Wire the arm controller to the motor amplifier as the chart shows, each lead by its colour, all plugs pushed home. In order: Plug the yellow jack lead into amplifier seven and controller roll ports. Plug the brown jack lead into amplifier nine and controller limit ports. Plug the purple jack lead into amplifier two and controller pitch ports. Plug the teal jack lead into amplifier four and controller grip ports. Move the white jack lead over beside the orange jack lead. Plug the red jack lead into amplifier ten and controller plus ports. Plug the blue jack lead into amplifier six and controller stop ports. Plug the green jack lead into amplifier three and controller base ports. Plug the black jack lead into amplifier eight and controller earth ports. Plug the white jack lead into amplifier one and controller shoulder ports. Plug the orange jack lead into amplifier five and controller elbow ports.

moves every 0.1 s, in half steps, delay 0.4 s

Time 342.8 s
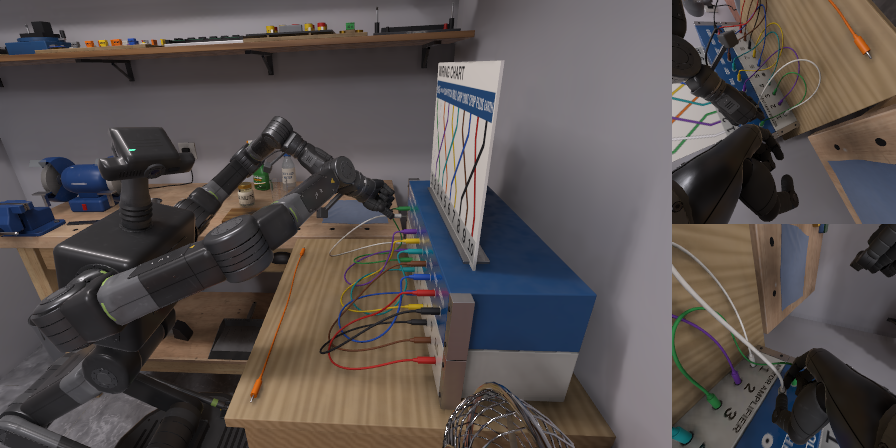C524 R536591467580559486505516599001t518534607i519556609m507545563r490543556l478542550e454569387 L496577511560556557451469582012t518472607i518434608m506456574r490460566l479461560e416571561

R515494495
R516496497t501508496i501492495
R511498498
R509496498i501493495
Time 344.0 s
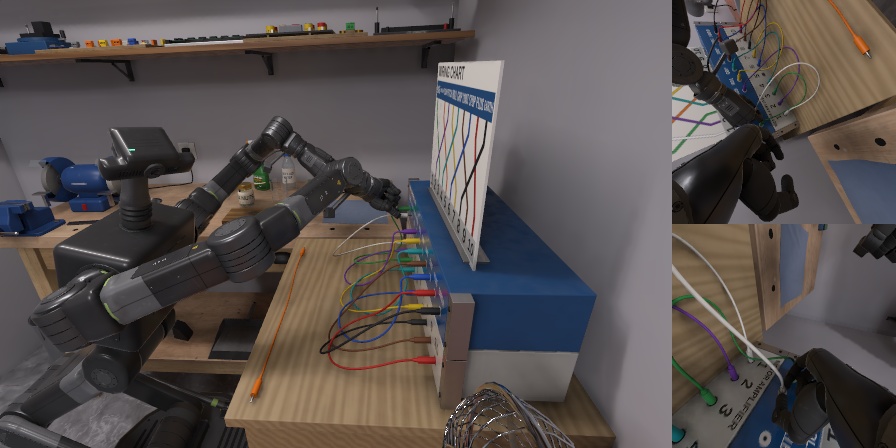C524 R540591467580558487504516599001t519534607i518556608m507545563r490543556l478542550e454571390 L496577512560556557451469582012t518472607i518434608m506456574r490460566l479461560e416571561

hold
Rt501509495i502491495
Rt501511495i502490495
Rt500512494i502489494
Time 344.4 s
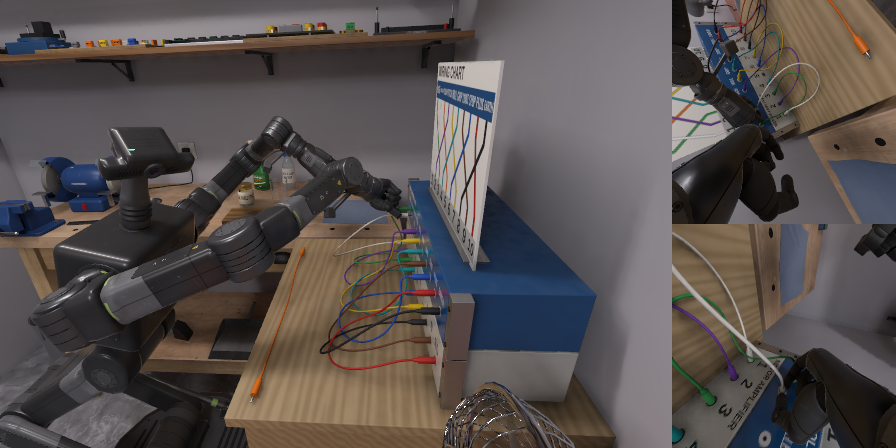C524 R540591467580558487504516599001t519534607i518556608m507545563r490543556l478542550e454571390 L496577512561556557451469582012t518472607i518434608m506456574r490460566l479461560e416571561

Rt500513493i502488493
Rt501517490i503485490l501500501
R506500492t502521487i504480487
R512502490t502522486i504479485
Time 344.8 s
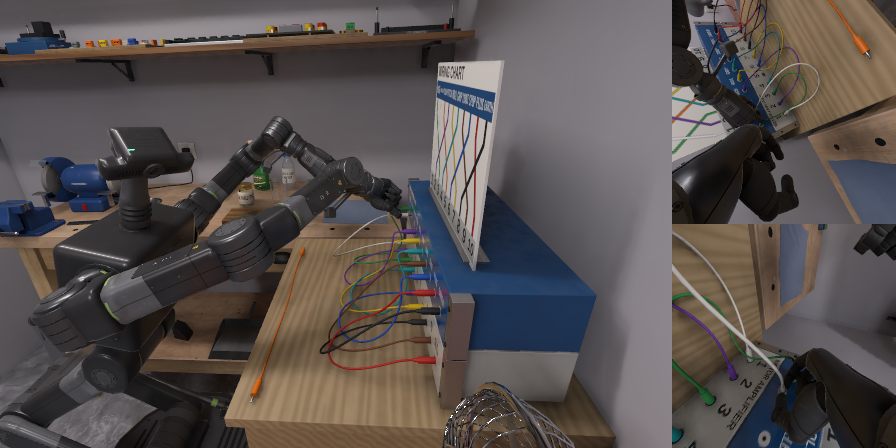C524 R540590467580558487504516599001t519534607i519556608m507545563r490543556l478542550e454571391 L496577512560556557451469582012t518472607i518434608m506456574r490460566l479461560e416571561

hold
hold
R505498490500500500500
hold
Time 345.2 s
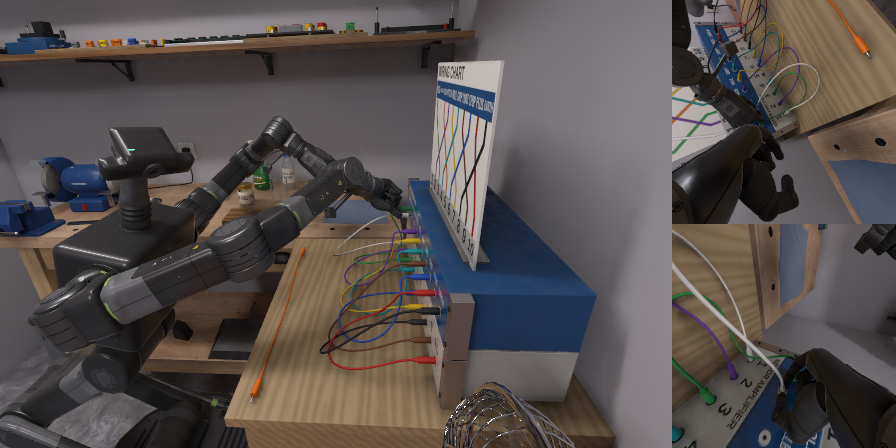C524 R541591466580558487504516599001t519535607i519556608m507545563r490543556l478542551e454572391 L496577511561556557451469582012t518472607i518434608m506456574r490460566l479461560e416571561

hold
hold
R509498492
R512498490
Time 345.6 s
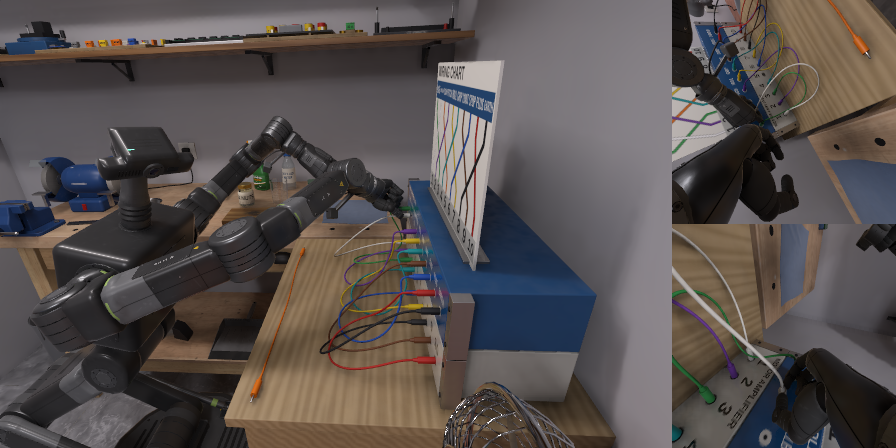C524 R541591466580559488504516599001t519535607i518556608m507545563r490543556l478542551e454572391 L496577512561556557451469582012t518472607i518434608m506456574r490460566l479461560e416571561

R512500490
hold
hold
hold
R514500488
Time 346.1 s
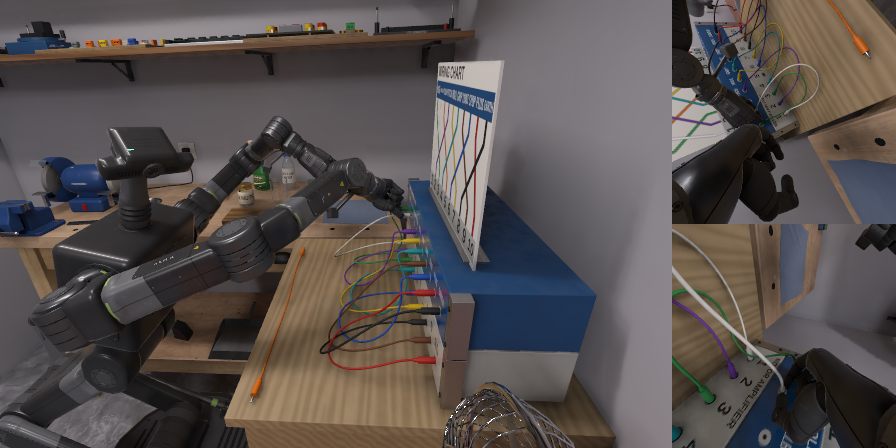C524 R542591466580559488503516599001t519535607i518556608m507545563r490543556l478542551e454572392 L495577512561556557451469582012t518472607i518434608m506456574r490460566l479461560e416571561

R515500487
R515500487
hold
hold
hold
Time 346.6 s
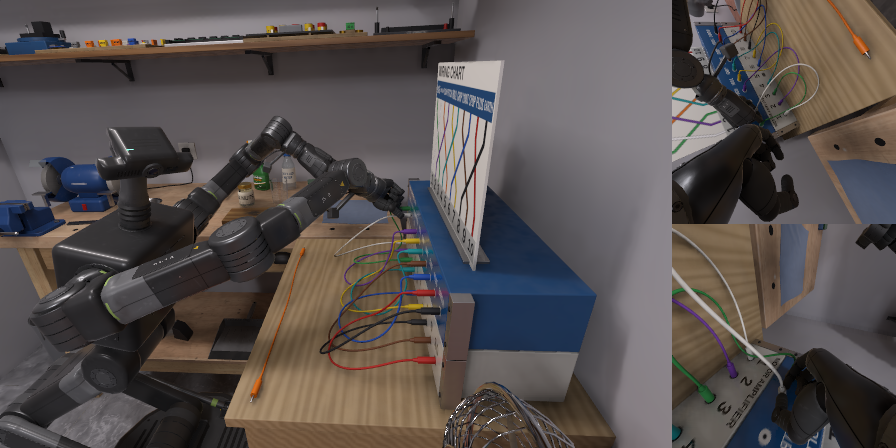C524 R542591466580559488503516599001t519535607i518556608m507545563r490543556l478542551e454573392 L495577512561556557451469582012t518472607i518434608m506456574r490460566l479461560e416571561

R512500487
R515498484
hold
hold
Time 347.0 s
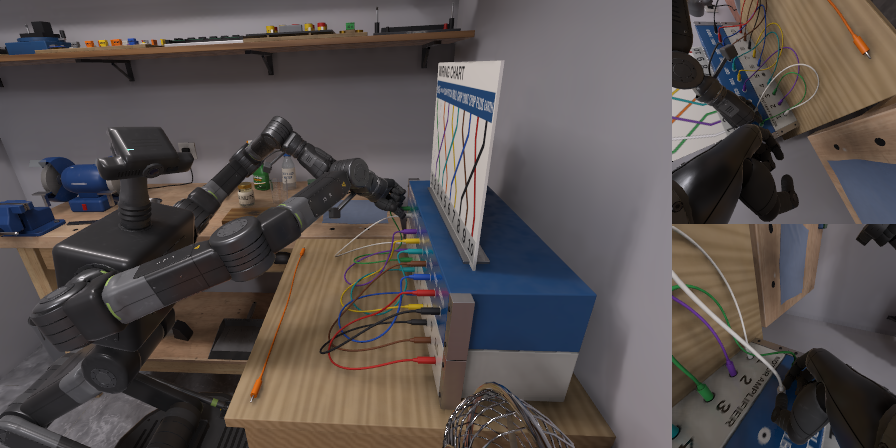C524 R543591466580559488503516599001t519535607i518556608m507545563r490543556l478542551e454573393 L496577512560556557451469582012t518472607i518434608m506456574r490460566l479461560e416571561

hold
R508498488
R502498490
R499496493
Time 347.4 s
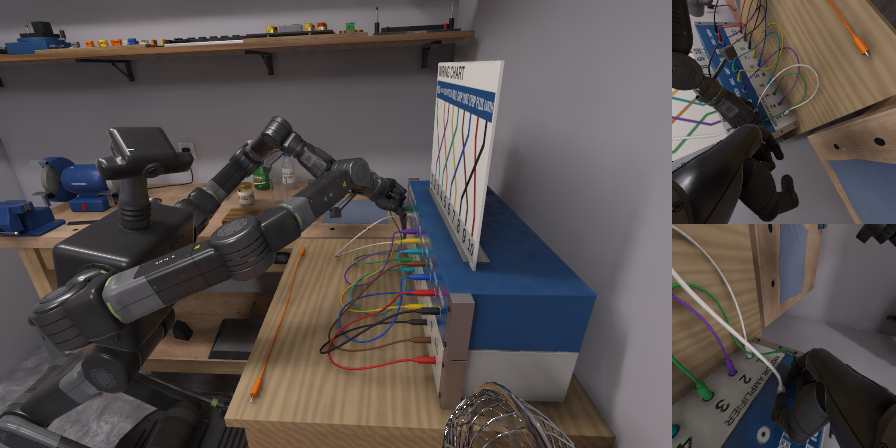C524 R543590466580559488503516599001t520535606i518556608m507545563r490543556l478542551e454573394 L495577512561556557451469582012t518472607i518434608m506456574r490460566l479461560e416571561

R496494495
R495494497
hold
hold
Rt500517490i504483489
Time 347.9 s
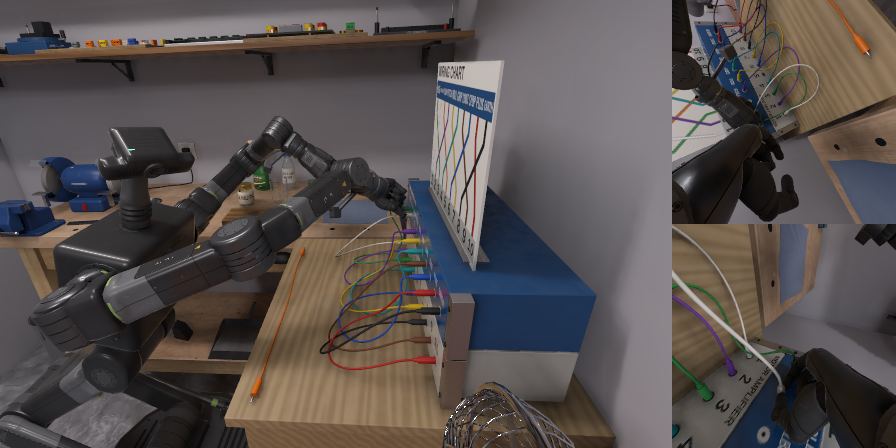C524 R543590466580559488504516599000t520535607i518556608m507545563r490543556l478542551e454573393 L496578511560556557451469582012t518472607i518434608m506456574r490460566l479461560e416571561

R493494495t500506497i501494497
Rt500499500i500501500
R495494497t501498500
R495494497t501496500i500502499
R493496498i500502499
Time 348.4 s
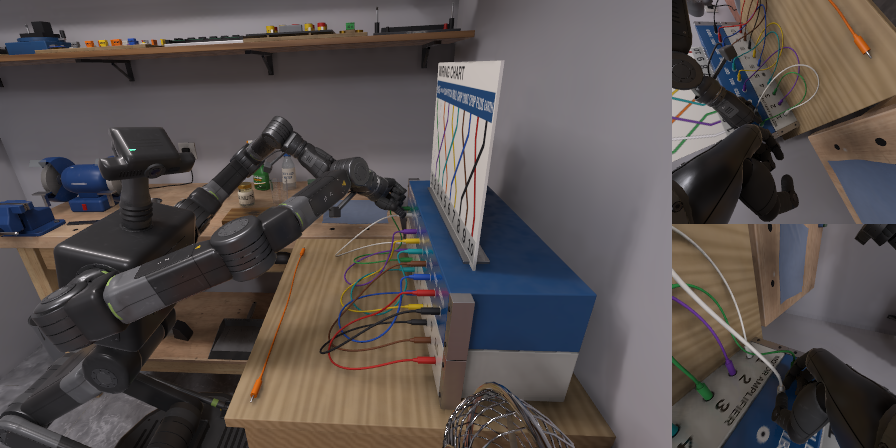C524 R543590466580559487504516599000t519536607i518557609m507545563r490543556l478542551e454572393 L496577512561556557451469582012t518472607i518434608m506456574r490460566l479461560e416571561

R492496499t500494500i499507499m500500502r500499501l500499501
R487492498t499494500i499508500m500499506r500499502l500500503
R475480495t498496500r500498506l500499504
R460470490497502500500i500502500m499500506r500499504l501497504e493466477
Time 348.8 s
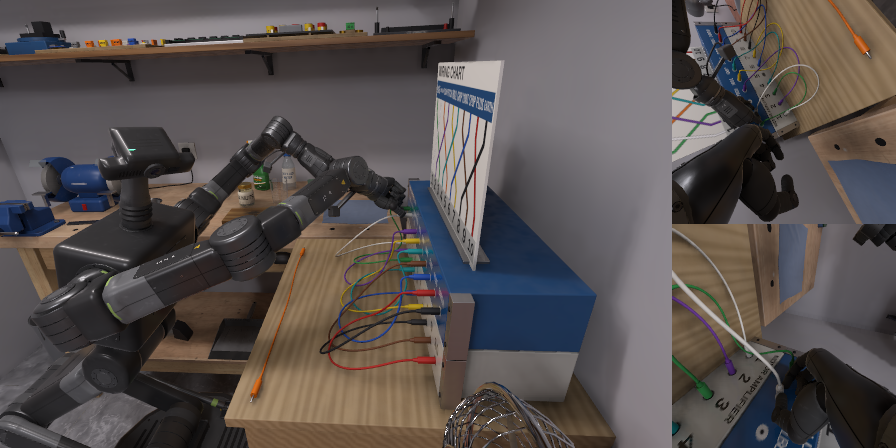C524 R543589466580558487504516599003t519534607i518558609m507545563r490543556l478542551e454572392 L496577511561556557451469582012t518472607i518434608m506456574r490460566l479461560e416571561

R444466472493506501500i500500499m499500506r500497504l501498505
R435468453489510502500r500498503
R431472433484514503500r500499503l500500502
R427476423481516503500l500500502
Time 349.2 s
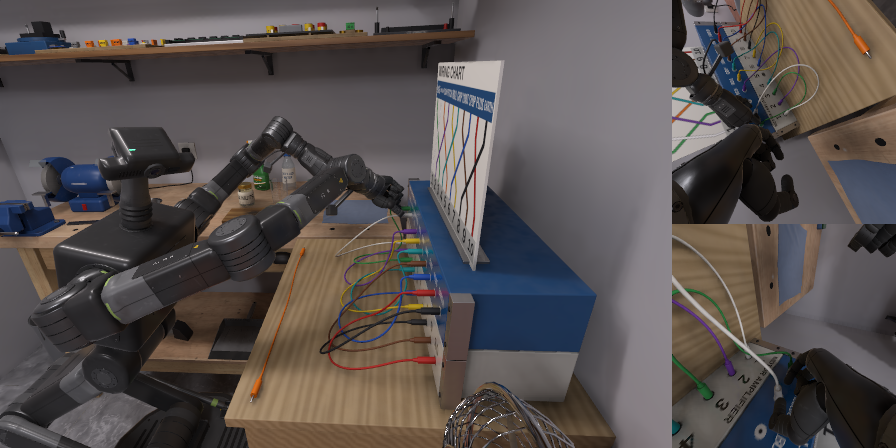C524 R540588466580558487504516599012t519528607i517566608m507544568r490542558l478541554e454571390 L496578512560556557451469582012t518472607i518434608m506456574r490460566l479461560e416571561

R426478418479516503500r500500502 L497498497
R426480418481518503500m500500501r500501501e468452445 L496500495500498500500
R429488416487524501500r500501501 L491502487499492498500
R433496410494528500500r500501501 L489506478497486497500
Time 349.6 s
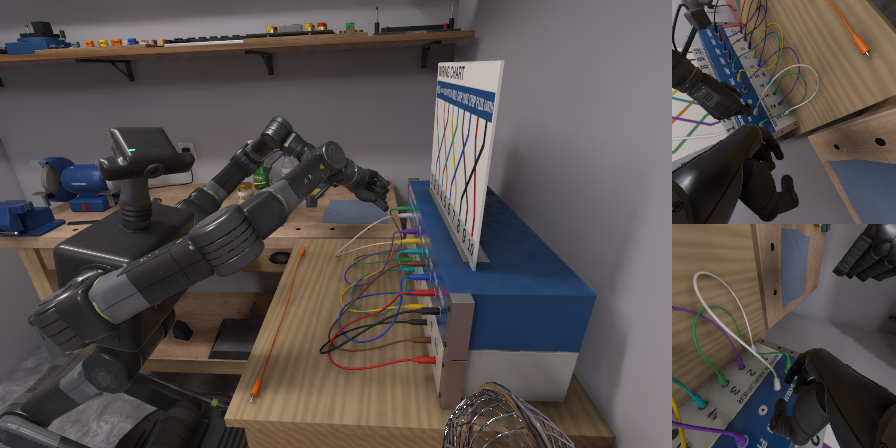C524 R529582457579558478510523597012t517528607i517566608m506544573r490539563l479539558e451561379 L496577512561556557451469582012t518472607i518434608m506456574r490460566l479461560e416571561

R439508405499532498500 L485512468497482497500
R444512405503536497500 L483514462497480497500
R444516405507538496500e466482442 L480516459497478497500
R443516407507540496500 L480514462496476495500
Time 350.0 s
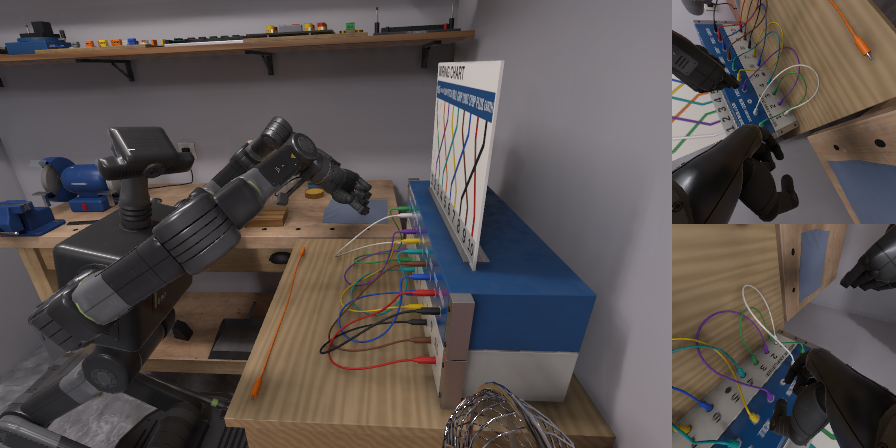C524 R515578441575554462522534591013t517528607i517566608m506543574r490540565l479539560e445552366 L495578511559556558450470581012t518472607i518434608m506456574r490460566l479461560e416571561

R441514405507538496500 L478514463496476495500
R443516407506538495500 L480516462496476495500
R444516405506538495500 L482516460496476495500
R446516404506538495500e461498449 L482514460496476495500
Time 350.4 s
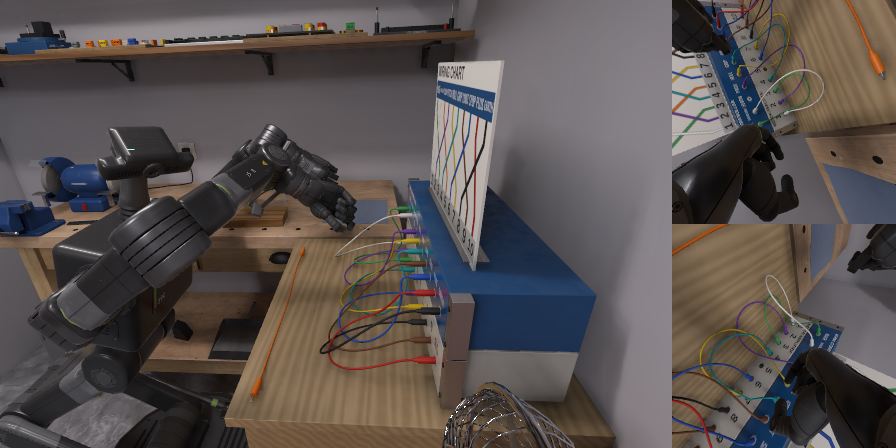C524 R503581421566553447543532585013t517528607i517566608m506543574r490540566l479539560e439548353 L492581504552556564439473574012t518472607i518434608m506456574r490460566l479461560e420567557

R444514403507538496500e458500449 L480512462497476497500
R443514404507538496500e458504449 L479514460497476497500
R443514407507538496500e461508452 L480514462496478495500
R444518408506538495500 L478518463496478495500
